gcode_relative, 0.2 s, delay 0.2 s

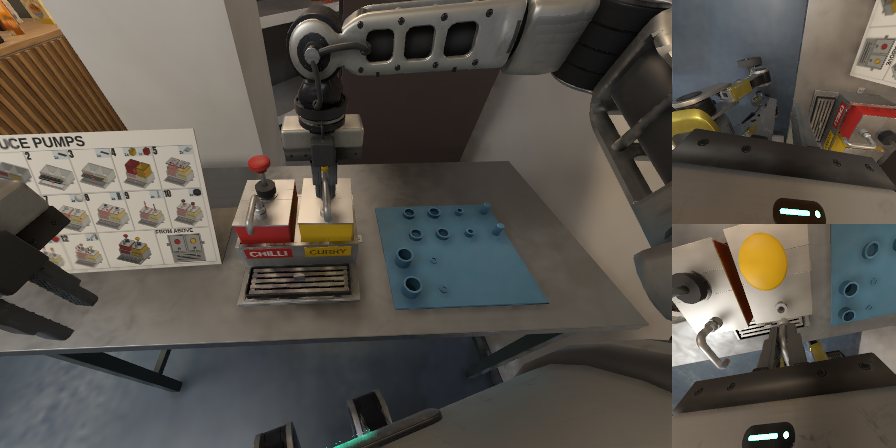R 435 -102 984, -1 0 -100, -25 -97 1, 11. L 280 200 1031, 0 0 -100, 92 -38 0, 22. Base. Head -17 49. Camera 115 -23 1267, 63 -19 -75, -29 -96 0

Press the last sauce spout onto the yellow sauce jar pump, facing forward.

T1 G91 G1 X5.1 Y0.1 Z-10.0 A0.0 B0.0 C-1.0 S0.0
